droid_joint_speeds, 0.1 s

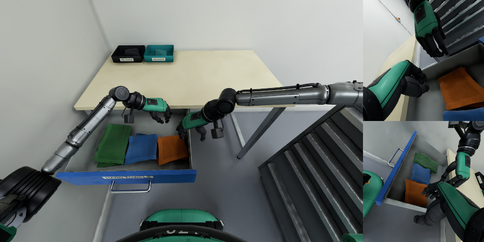R joints 101 43 -116 111 92 -36 -13, 420 -44 838, -2 -9 -100, 22 97 -10, 65, tips 15 7 125, 21 88 126, 4 87 125, -12 87 122, -28 91 109. L joints 37 31 -32 94 74 -68 -47, 511 80 835, 7 -15 -99, -26 95 -17, 6, tips 15 -35 125, 21 -56 126, 4 -58 126, -13 -56 122, -28 -59 110. Torso joints 250. Base. Head 0 44. Camera 133 0 1297, 63 0 -78, 0 -100 0

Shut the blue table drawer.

[0.12, 0.44, -0.07, 0.32, -0.38, 0.11, 0.47, 0.00, -0.001, -0.054, -0.009, 0.000, 0.050, -0.009, 0.000, 0.055, 0.001, 0.000, 0.054, 0.001, -0.001, 0.031, -0.018, -0.60, 0.35, 0.38, 0.61, -0.11, 0.47, 0.46, 1.00, 0.000, -0.017, 0.000, 0.000, 0.015, 0.001, 0.000, 0.029, 0.001, 0.000, 0.013, -0.009, 0.009, 0.023, 0.000, 0.000, 0.000, 0.000, 0.00, 0.00, 0.00]
